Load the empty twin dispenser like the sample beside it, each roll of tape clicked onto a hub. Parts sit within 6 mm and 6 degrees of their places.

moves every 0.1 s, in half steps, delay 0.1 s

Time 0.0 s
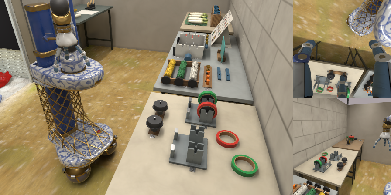C533 R410606488500600501552499585142t500418647i571541647m429541647e384527563

hold
R500494500
R500480500e500482500
R500464500e500464500
R500452500e500454500
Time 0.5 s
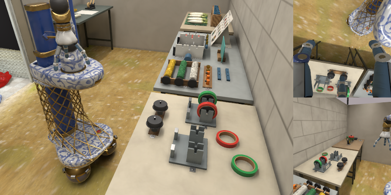C533 R410602488500600501552499585142t500418647i571541647m429541647e384524563

R500448500e500456500
R500452500e500458500
R500462500e500458500
R500476500e502460498
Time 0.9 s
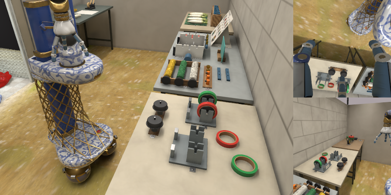C533 R410592488500600501552499585142t500418647i571541647m429541647e384515563

R500490500
hold
hold
hold
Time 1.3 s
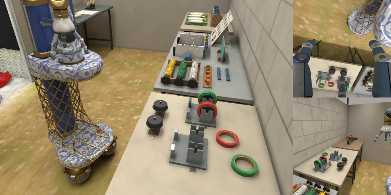C533 R410591488500600501553499585142t500418647i571541647m429541647e384512563

hold
B501499500
B503496502
B508491504
B513485507
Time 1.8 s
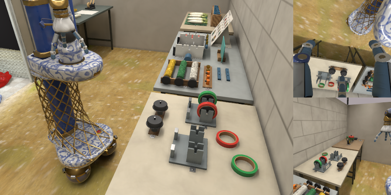C533 R411591487500600501552499585142t500418647i571541647m429541647e385512561

B517479509
B521474512
B526470514
B530466516
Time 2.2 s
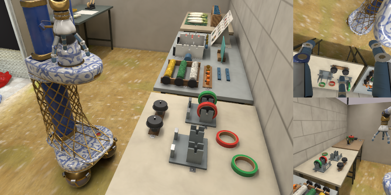C533 R415591477500600501550499587142t500418647i571541647m429541647e387512548

B533462517
B536457519
B539454521
B542451523
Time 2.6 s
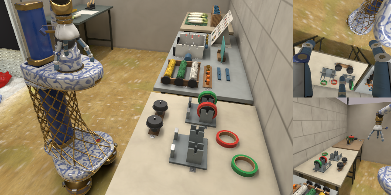C533 R424591458500600501545499589142t500418647i571541647m429541647e393512527

B545449524
B547446525
B547445525
B548444526
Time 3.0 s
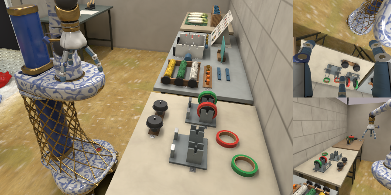C533 R438591433500600501539499592142t500418647i571541647m429541647e402512500

B549443526
B550443526
B550443526
B549444526
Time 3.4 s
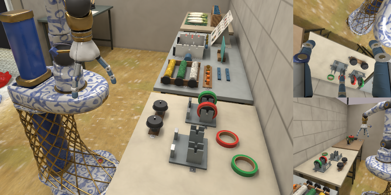C533 R455591408500600501532499595142t500418647i571541647m429541647e414512471

B547446525
B545448524
B543450523
B540453522
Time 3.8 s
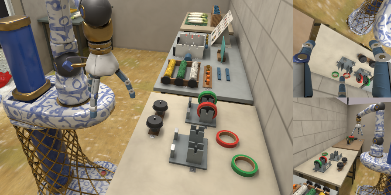C533 R472591385500600501525499597142t500418647i571541647m429541647e426512446

B538456520
B534460518
B531463517
B527468515
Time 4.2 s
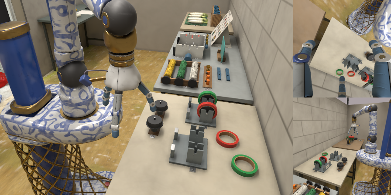C533 R487591368500600501519499598142t500418647i571541647m429541647e437512427

B523473512
B519478510
B515483508
B510488506
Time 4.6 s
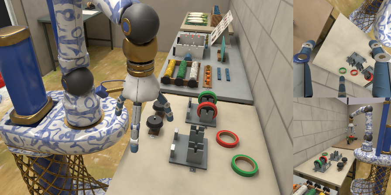C533 R497591358500600501515499599142t500418647i571541647m429541647e444512417

B505493503
hold
hold
hold
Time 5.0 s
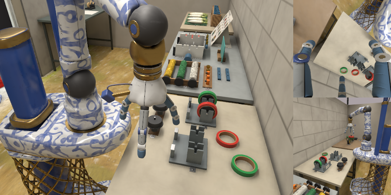C533 R499591356500600501515499599142t500418647i571541647m429541647e445512415

hold
hold
R513510506t500505500i495497500m505497500
R529522513t500511500i491495500m509495500
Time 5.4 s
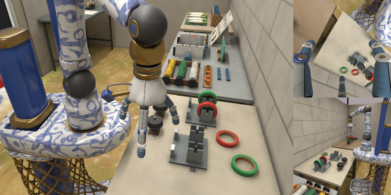C533 R500591357500600501515499599142t500420647i569540647m431540647e446512415

R549536521500502500500t500511500i490494500m510494500
R566548528t500509499i491495499m509495499
R582560538500502500500t500507500i497498500m503498500
R591568542500502498500i497498500m503498500
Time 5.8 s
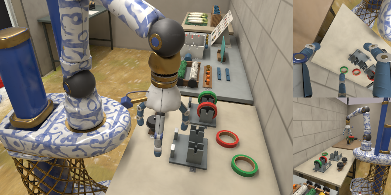C533 R513601362499600501516499599117t500433647i558533647m442533647e453514410

R596572543500504498500t500504502i487493501m513493501
R596572543t500496500i499499500m501499500
R597572543500502498500t500500499i499500500m501500500
R596570543500502498500i505503499m495503499
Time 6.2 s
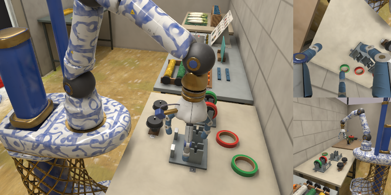C533 R535618372499600501518500598110t500434647i554531647m446531647e468519404

R596572543500504498500
R596572543
R596572543500502498500
R596572543500502498500
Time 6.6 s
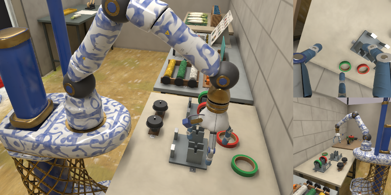C533 R552631380499600501520500598113t500435646i556532647m444532647e486529402

R595572541499504496500
R597572541499504496500
R597572543
R597572543500502498500
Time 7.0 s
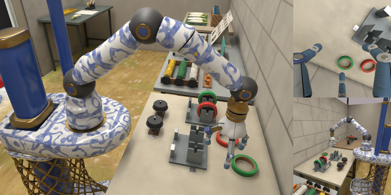C533 R575648390499600500522500597113t500435646i556532647m444532647e503545403

R596572543500504498500
R593570540
R584562535499502496500
R571552530499502496500
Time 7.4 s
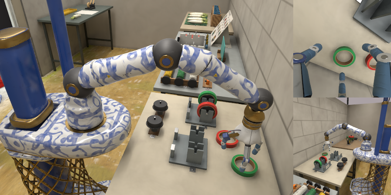C533 R591661398499600500524500597113t500435646i556532647m444532647e517568407

R551536521
R531524513500502498500
R515510505
hold
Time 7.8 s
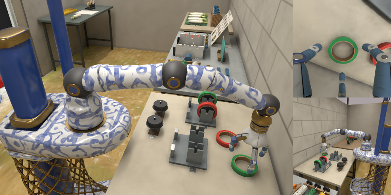C533 R599667401500600500526500597113t500435646i556532647m444532647e521583410

hold
R500500498
hold
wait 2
R498516502
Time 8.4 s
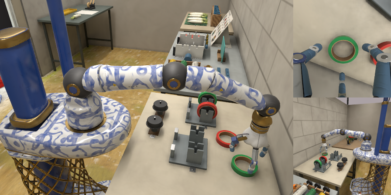C533 R599667401500600500526500597113t500435646i556532647m444532647e521582409

R497532505t500506500i497498500m503498500
R497540505t500508500i496497500m504497500
R498538500t500506500i495497500m505497500
R498534500t500502500i495497500m505497500
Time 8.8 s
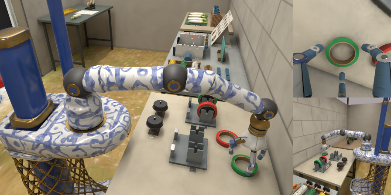C533 R598674402500600500526500597103t500442646i552530646m448530646e522586410

R500528500i495497500m505498500
Ri495497500m505497500
R500504500t500502500i495497500m505497500
Rt500503500i499500500m501500500
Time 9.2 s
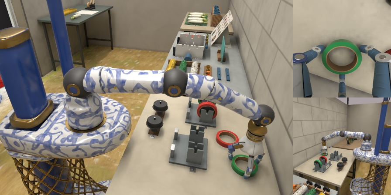C533 R598677402500600500526500597096t500442646i548527646m452528646e522589410

Rt500499500i499500500m501500500
Rt500514500i480489498m520489498
R500500500t500530495i461478489m539478489
Rt500542490i450472479m550472479
Ri451472479
R500498500m548472479
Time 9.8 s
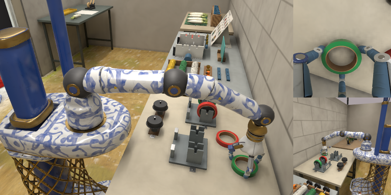C533 R598677402500600500526500597091t500446646i546527646m455526646e522589410

R498482500
R496464503
R488438512
R476420527
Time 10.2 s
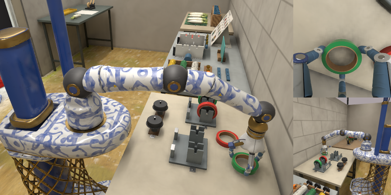C533 R597668403500600500526500597090t500446646i546527646m455526646e521581410

R458414548500502500500
R439420566
R426434581500502502500
R420450586500504502500
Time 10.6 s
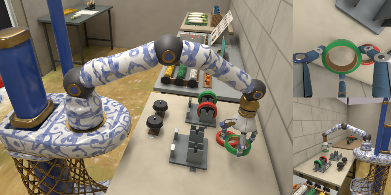C533 R586655415501600500527500596090t500446646i546527646m455526646e513556416

R417464591500504502500
R416474593500504502500
R414482595500504502500
R412488598
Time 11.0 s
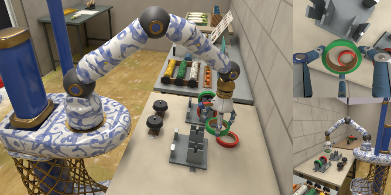C533 R568649434501600499530500595090t500446646i546527646m455526646e502540425

R412492596500504502500
R414496595e454464549
R414498595502504502500e456470549
R414500595502504502500
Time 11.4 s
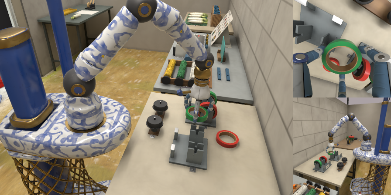C533 R550648454501600500533500595090t500446646i546527646m455526646e492531435

R414500593
R412502596500504502500
R414506595
R416508593500504502500
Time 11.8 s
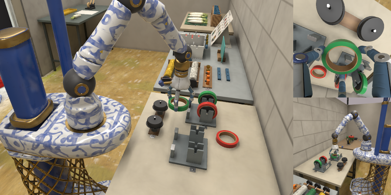C533 R532648474501600500535500594090t500446646i546527646m455526646e483528444

R426512581
R437516567502502502500
R459518544
R476518525
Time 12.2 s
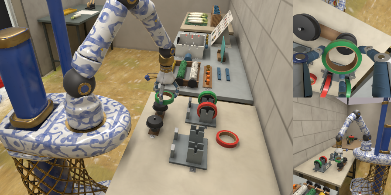C533 R519652488500600500537500593090t500446646i546527646m455526646e479528452

R492512510500500500500
R498504502
Ri452470479
hold
hold
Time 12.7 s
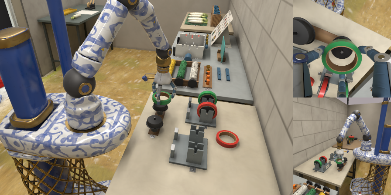C533 R518653489500600500537500593090t500446646i546526646m455526646e480529453

R494512499
R490524500
R492534499500500498500
R496536499
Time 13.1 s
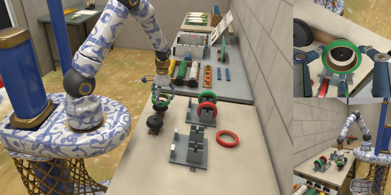C533 R517657489500600500537500593090t500446646i546526646m455526646e481530455

R498534500
R500530500
R500528500
R500528500
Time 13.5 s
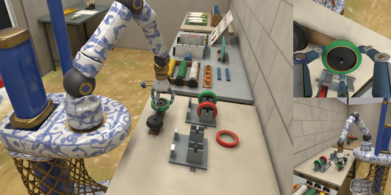C533 R516664489501600500537500593090t500446646i546526646m455526646e484534458

R500526500
R500530500i451472479
R500530500
R500528498
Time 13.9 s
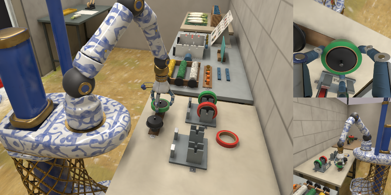C533 R517665490501600500537500593090t500445646i546526646m455526646e485535459

R500516498
R500506498
R500496498
R500488498
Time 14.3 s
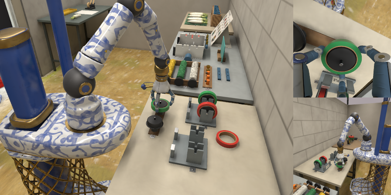C533 R517665489501600499537500593090t500445646i546526646m455526646e484534458

R500488500500500500500
hold
hold
hold
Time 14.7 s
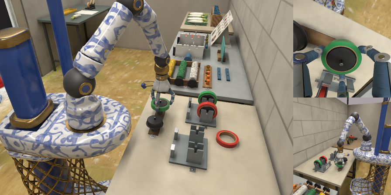C533 R517663489501600499537500593090t500445646i546526646m455526646e484534458

hold
R500504500t500521498i473485495m526485495
R500510500t500501500i500500501m500500501
Rt500499500i501500500
Rt500498500i501500500m499500500
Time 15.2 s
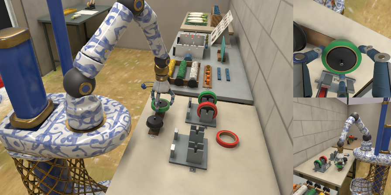C533 R517665490501600499537500593095t500443646i548527647m453527647e484534458

Rt500499500i501500500
R498500498498500498500t500498500i501501500m499501500
R496496501493500493500t500493500i507504500m492505499
R495490505486500488500t500494500m491505499
R492484510474500480500t500498501i504503500m494503500
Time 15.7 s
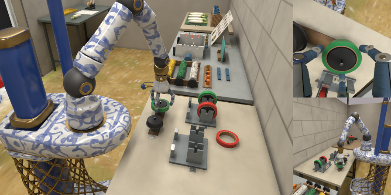C533 R516664489503600496537502593105t500438646i552530647m449530647e480534462

R488482514465500474500m499501500
R485486519460500469500t500501500
R484494521459500465500t500507500i497499500m503498500
R484502523459500465500t500512500i493496500m507496500
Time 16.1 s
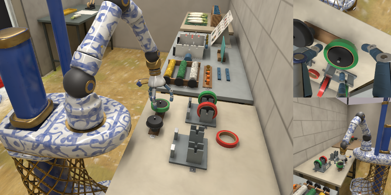C533 R514661492521594472539518590109t500438647i554531647m445532646e464538479

R482508524457500465500i490494500m511493500
R482510524457500465500t500506500i490494500m511494500
R480512524459500463500t500503500i490494500m511494500
R480512522459500465500t500503500i490494500m511494500
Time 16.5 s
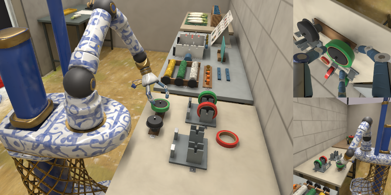C533 R511662496542573446545534582085t500449647i544525647m457525646e450554495

R482514522459500467500t500505500i490494500m510494500
R483514519460500469500t500509500i496498500m504497500
R485514517462500470500t500511500i496498500m503498500
R490510512471498477500t500509498i488493497m512493497
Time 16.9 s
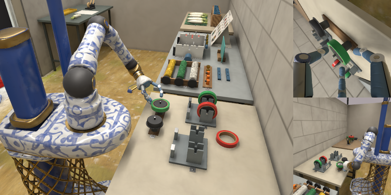C533 R508663500555543429555545570066t500457647i535520647m466519646e441576505

R493508507483498485500t500502500i498499500m502499500
R496504503493500493500t500506499i495497499m505497499
Rt500500501i504502501m496503501
hold
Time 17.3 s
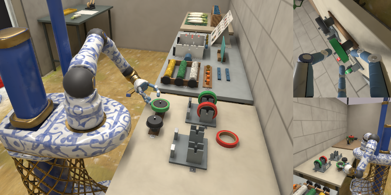C533 R507664501559530425559548565051t500465646i529517646m472516645e440583506

R500500500500500500500m496502501
hold
hold
R506500491t500503500i498499500m502499500e494498499
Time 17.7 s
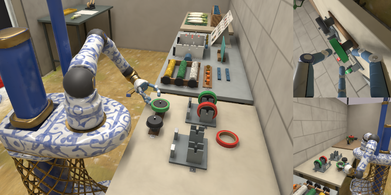C533 R507664501559529425559548565057t500463647i532518646m468518646e440583506

R513500483t500506500i496498500m504498500
R514500479m504498500
R515500481t500506500i496498500m504498500
R513502483t500506500i496498500m504498500
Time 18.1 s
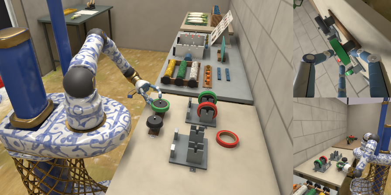C533 R510664497559529425559548565047t500469647i528516646m472516646e440582506

R510502486t500506500i496498500m504498500
R506502491t500506500i496498500m504498500
Rt500500499i496498500m504498500
R502502500i496498500m499500500
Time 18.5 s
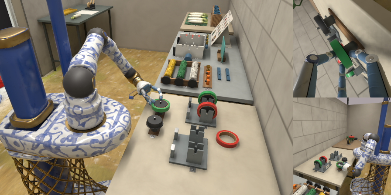C533 R511664496559529425559548565038t500473647i523514646m476514647e440582506

Rt500501500i501500500m501500500
Rt500507499i495497498m507497498
Rt500512496i489493495m513493495
Rt500515494i484491492m517491492
R502502500498500500500i485490493m514495494
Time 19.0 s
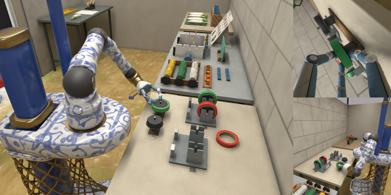C533 R511664495559529425559548565031t500476646i522514646m481507644e440582506

R500502502493500495500t500514495i484489492m511500497
R499502504488500490500i485487492m508503498
R497500507483498485500t500512495i485486491m508504498
R495496507481498483500
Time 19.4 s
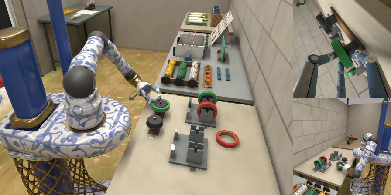C533 R511664496561519423562549561026t500480645i521514646m483506643e439589507

R495486505485500486500t500507497i489487494m506505499
R496474503490500490500t500504499i492488496m503507501
R498472502493500495500
R498478500t500505498i489493496m504499499
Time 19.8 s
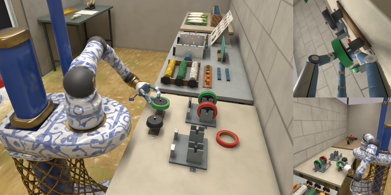C533 R510660497562508422566550557028t500480646i523512646m484510644e438592507

R500488500498500498500i488495496m504496497
R500494500
Rt500506497i488493495m505498497
Rt500507497i487491494m507499497
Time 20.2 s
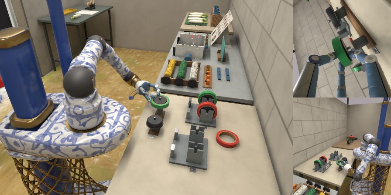C533 R510658497562507422566550556026t500481645i522514646m483507644e437591507

R502498498t500508496i485490493m510498496
R505488493504502501500
R510474486511506502500
R521464472521510502500
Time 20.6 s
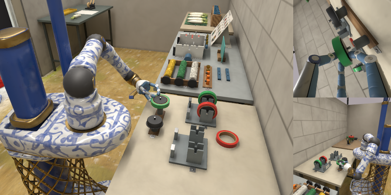C533 R511656495560510421566549557025t500481645i521514646m484506643e438587507

R533460457529514505500m509499496
R544458443538520507500i485489493
R549458436545524510500m509500496
R552458431549524509500
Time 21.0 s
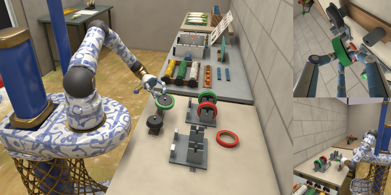C533 R519648484549534419572536559024t500482645i522513646m484506643e446567501

R552462429549524509500
R552464429549524509500
R554464429549524509500
R552466427549524509500m509501497
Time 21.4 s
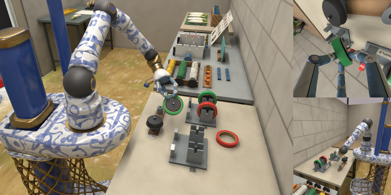C533 R529642470532564430581520556024t500482645i522513646m484506643e458545487

R552468427549524509500
R552470427549524509500
R551470425549524509500
R551472425549524509500
